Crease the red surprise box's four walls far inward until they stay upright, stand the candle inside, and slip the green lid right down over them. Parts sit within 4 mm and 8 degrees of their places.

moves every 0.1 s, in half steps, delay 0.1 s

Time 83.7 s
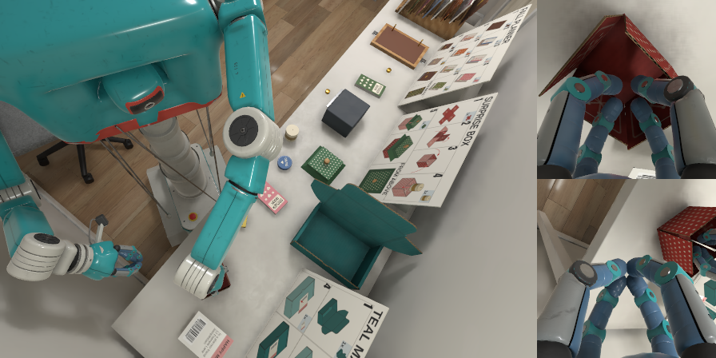C569 R426687262551586500562463431004t500491623i509500624m500509624r491500624e350677301 L474699254500600501591500541016t500515623i515500623m500486623r485500623e498617316

hold
R500498502
hold
hold
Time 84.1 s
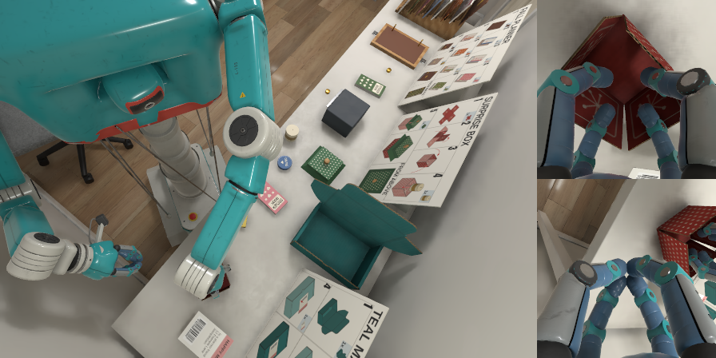C569 R426687262551586500561463430004t500491623i509500624m500509624r491500624e350677301 L474699254500600500591500541036t500525623i524500623m500476623r476500623e498617316

hold
L500470500t500508500i508500500m500492500r492500500
L500446502t500516500i516500500m500483500r484500500
L499448506t500523500i524500500m500476500r476500500
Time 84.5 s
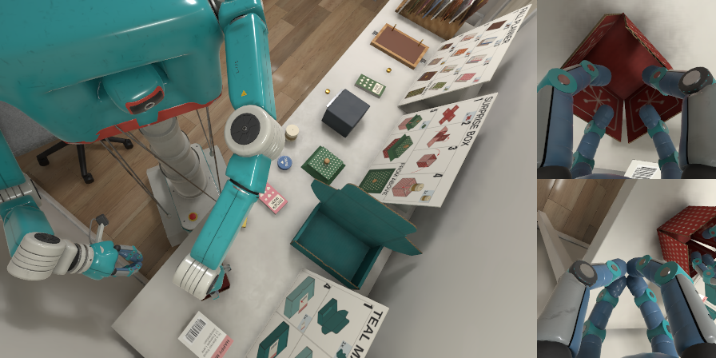C569 R426687262551586500561463430004t500491623i509500624m500509624r491500624e350677301 L474695254500600500591500541044t500529624i528500623m500472623r472500623e499616316

L496464507t500526500i527500500m500473500r473500500
L497480505t500521500i523500500m500478500r477500500
Lt500513499r486500499
hold
